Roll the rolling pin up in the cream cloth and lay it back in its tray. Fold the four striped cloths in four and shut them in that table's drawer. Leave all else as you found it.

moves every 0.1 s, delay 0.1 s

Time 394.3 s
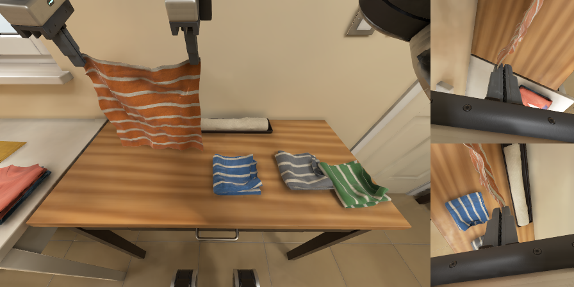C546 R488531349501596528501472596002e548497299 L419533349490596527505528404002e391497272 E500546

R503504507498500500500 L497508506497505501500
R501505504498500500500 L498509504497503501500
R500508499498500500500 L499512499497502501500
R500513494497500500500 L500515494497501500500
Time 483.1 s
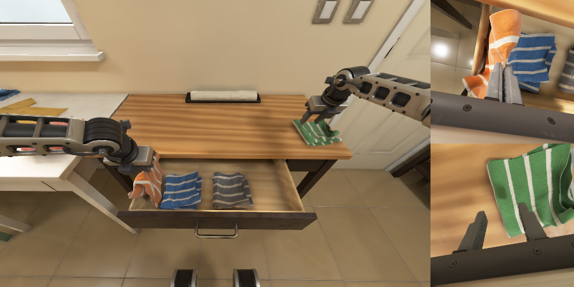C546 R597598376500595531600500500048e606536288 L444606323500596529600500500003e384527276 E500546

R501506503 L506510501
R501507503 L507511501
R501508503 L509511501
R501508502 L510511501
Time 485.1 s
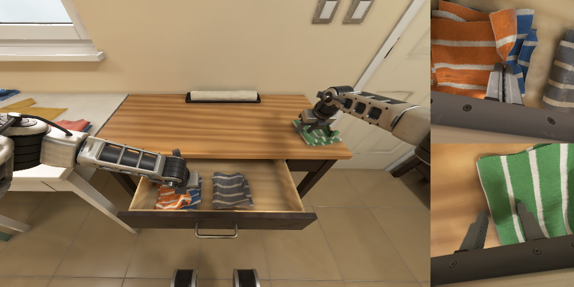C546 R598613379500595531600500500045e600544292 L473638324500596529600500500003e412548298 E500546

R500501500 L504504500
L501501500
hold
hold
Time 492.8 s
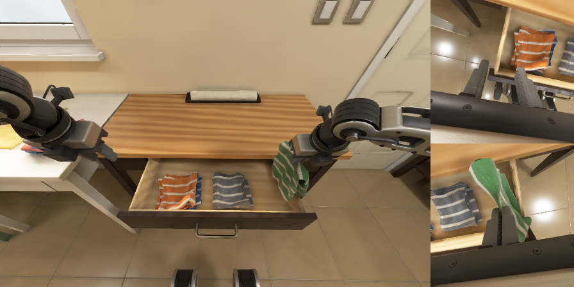C546 R563594323500595531600500500003e622533266 L429577312501596529600499500041e372525251 E500546

hold
R501507501
R501515501
R500521500
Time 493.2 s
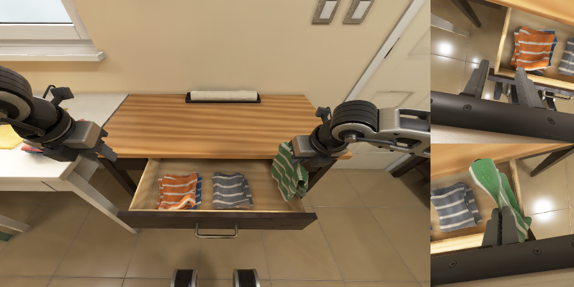C546 R563596323500595531600500500003e622533266 L429577312501596529600499500041e372525251 E500546

R500524500
R501527500
R501528501e497505505
R501526501e497507504
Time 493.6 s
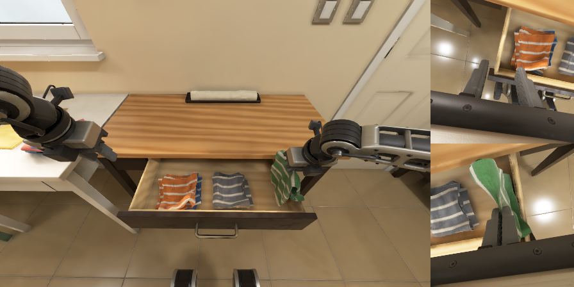C546 R563609323500595531600500500003e621537268 L429577312501596529600499500041e372525251 E500546

R500522501e497507504
R498520501
R496518502
R493516501
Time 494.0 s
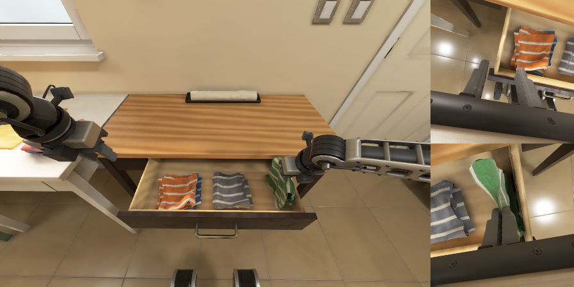C546 R563617324500595531600500500003e620540270 L429577312501596529600499500041e372525251 E500546

R491514501
R490513501
R489512501
R487512501
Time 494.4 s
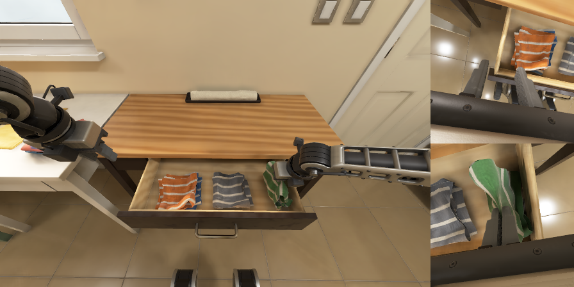C546 R559624324500595531600500500003e617544273 L429577312501596529600499500041e372525251 E500546

R486511501
R485510500
R485510500
R485511501
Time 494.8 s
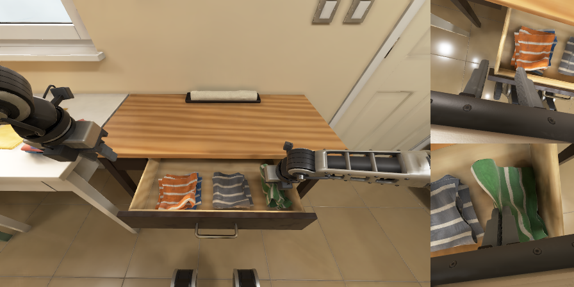C546 R551629325500595531600500500003e611549279 L429577312501596529600499500041e372525251 E500546

R485511501
R485512500
R485514500e487507511
R484515500e485509511
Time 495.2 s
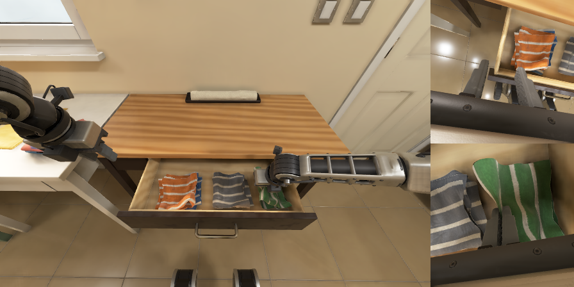C546 R545634325500595531600500500003e607552282 L429577312501596529600499500041e372525251 E500546

R484514501
R485514500
R486513500
R489511500
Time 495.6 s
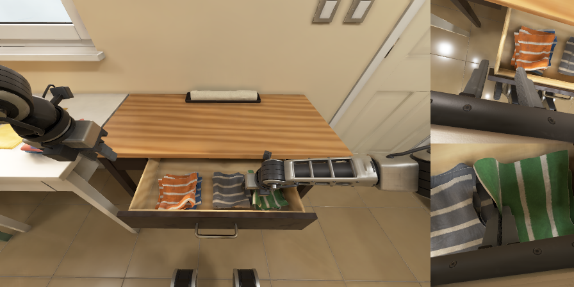C546 R539640325500595531600500500003e601556286 L429577312501596529600499500041e372525251 E500546

R492509500
R495504500
R498501500
hold
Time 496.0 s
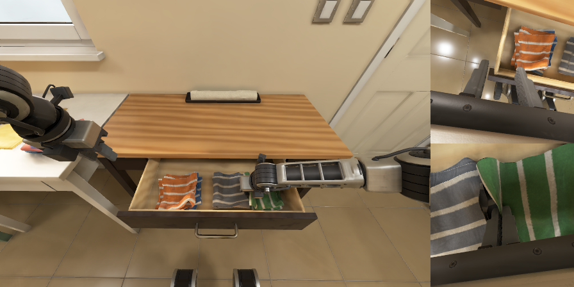C546 R535643325500595531600500500003e597559288 L429577312501596529600499500041e372525251 E500546

hold
R500500500500500500510
hold
hold
R500499500
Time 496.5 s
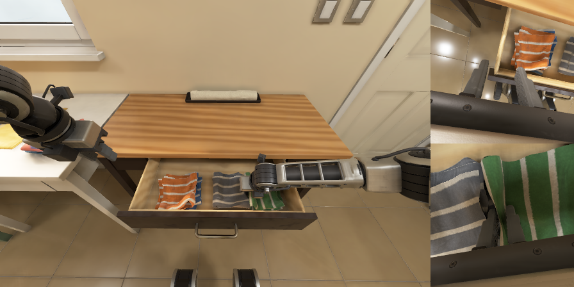C546 R535643325500595531600500500013e597559288 L429577312501596529600499500041e372525251 E500546

hold
hold
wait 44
R500500500500500500513
hold
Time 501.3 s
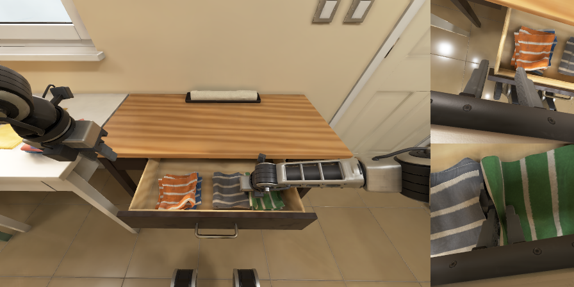C546 R535643325500595531600500500014e597559288 L429577312501596529600499500041e372525251 E500546

R499499500
R495496500
R492492500
R491489499
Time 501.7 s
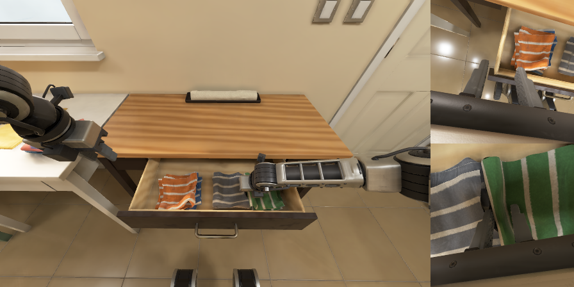C546 R535642325500595531600500500026e597559288 L429577312501596529600499500041e372525251 E500546

R492485498
R496480496500499499500
R500474493500498499500e506485502
R502466490500496499500e510480501
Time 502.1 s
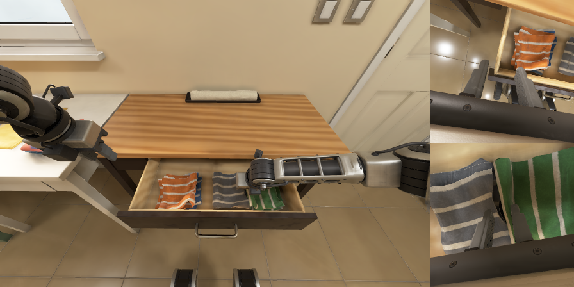C546 R531634323500595531600499501026e597555290 L429577312501596529600499500041e372525251 E500546

R503460486499494498503e512477500
R505456483499492497500
R505454482499492497500
R504456483499492497500
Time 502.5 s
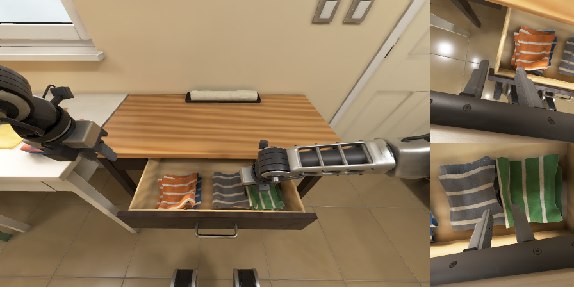C546 R533616317500595531599496511029e603545289 L429577312501596529600499500041e372525251 E500546

R504460484499492498500
R504468487499494498500
R502476490499496498500
R501487495
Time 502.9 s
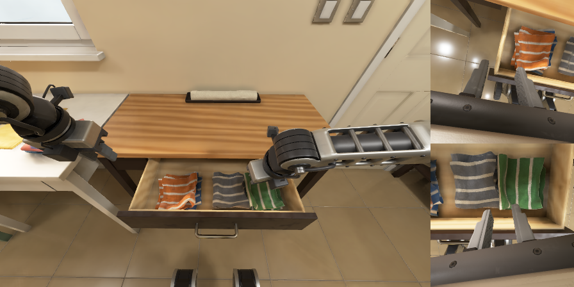C546 R535600310500595530597493521029e606538287 L429577312501596529600499500041e372525251 E500546

hold
hold
hold
L508505500499500500493
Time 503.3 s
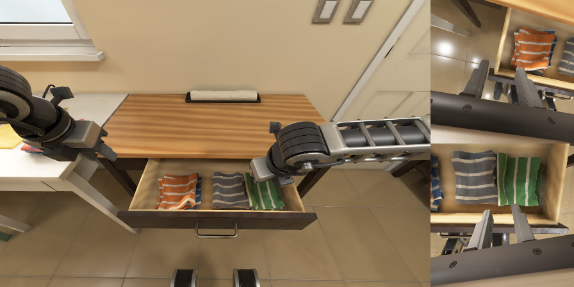C546 R535597310500596529597493522029e606537287 L429577312501596529600499500041e372525251 E500546

L516511500498500500486
R500500500 L523515501497500500500
L527518501496500500493e514491533
L531520501495500500500e518492538
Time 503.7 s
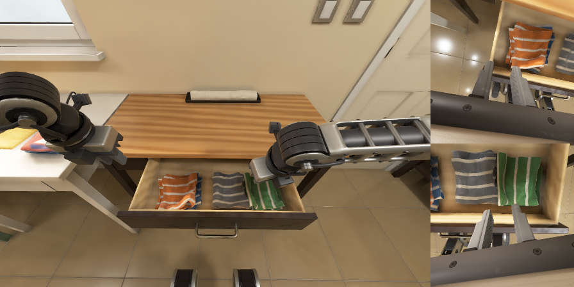C546 R535597310500596529597493522029e606537287 L437582313501597525600499500020e375524258 E500546

L533521501495500500493
L534524500495500500500
L535526500495500500495
L533527501496500500500
